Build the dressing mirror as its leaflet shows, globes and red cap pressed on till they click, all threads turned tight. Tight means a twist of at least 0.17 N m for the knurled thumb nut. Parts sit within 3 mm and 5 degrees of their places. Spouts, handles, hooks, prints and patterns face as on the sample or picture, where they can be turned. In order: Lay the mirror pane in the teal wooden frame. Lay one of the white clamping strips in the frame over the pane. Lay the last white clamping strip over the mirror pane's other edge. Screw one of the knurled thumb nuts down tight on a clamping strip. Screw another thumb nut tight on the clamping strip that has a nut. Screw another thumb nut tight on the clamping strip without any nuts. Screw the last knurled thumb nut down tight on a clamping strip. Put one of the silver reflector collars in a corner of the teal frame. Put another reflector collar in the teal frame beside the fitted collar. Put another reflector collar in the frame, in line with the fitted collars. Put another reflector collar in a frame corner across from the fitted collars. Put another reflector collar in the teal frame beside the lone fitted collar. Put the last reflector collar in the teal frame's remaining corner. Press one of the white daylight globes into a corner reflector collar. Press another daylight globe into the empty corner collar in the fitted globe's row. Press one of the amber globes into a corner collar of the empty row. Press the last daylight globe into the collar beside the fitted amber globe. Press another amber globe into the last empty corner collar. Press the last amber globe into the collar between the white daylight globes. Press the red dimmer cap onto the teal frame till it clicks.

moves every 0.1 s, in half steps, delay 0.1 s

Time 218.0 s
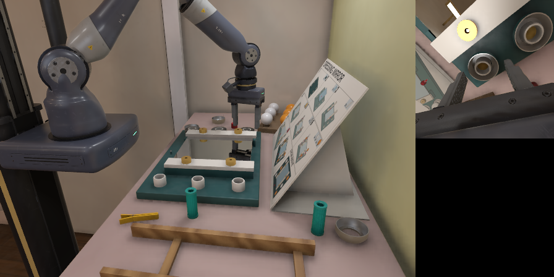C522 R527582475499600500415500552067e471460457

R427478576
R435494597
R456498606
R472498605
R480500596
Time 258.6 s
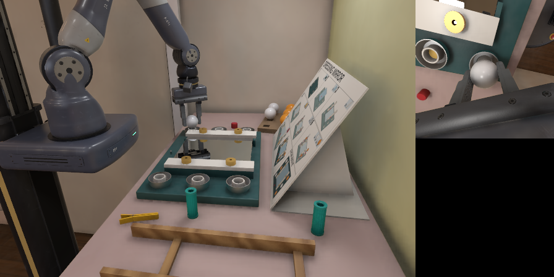C522 R481580483500600500405500469041e450446463

R500502500
R500496500
hold
hold
R499498498500500500500
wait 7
R499498498500500500516
hold
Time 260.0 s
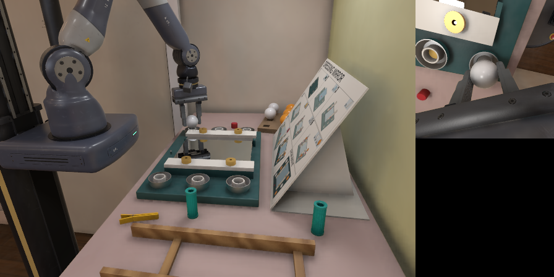C522 R481580483500600500405500469041e450446463

hold
R499500498
hold
R499484498
R499460498
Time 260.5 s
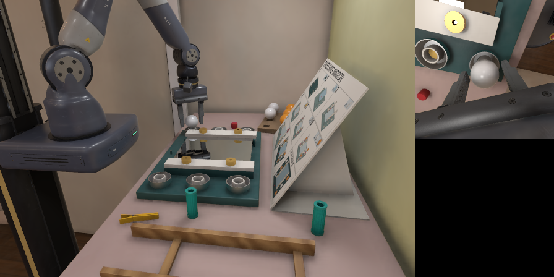C522 R481580483500600500405500469057e450446463

R505436497
R519422496
R549424489
R589440484
R614458481
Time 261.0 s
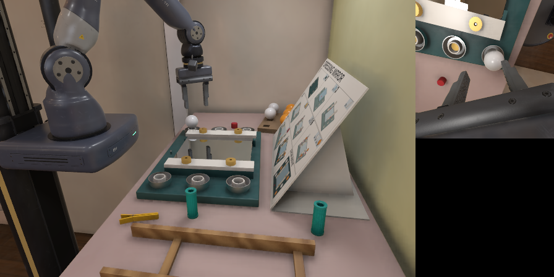C522 R486564483500600500405500469057e441439456

R622474478
R622482478
R616488480
R610490481
R599492483
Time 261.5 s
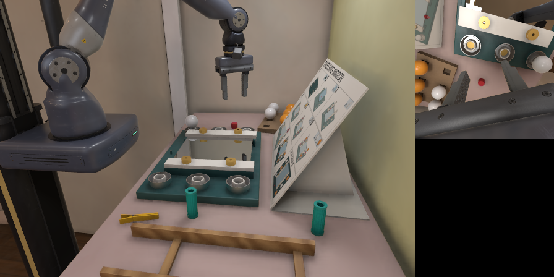C522 R521557478499600500405499468057e456446454

R589494484
R578494486
R570496488
R561496489
R550498491
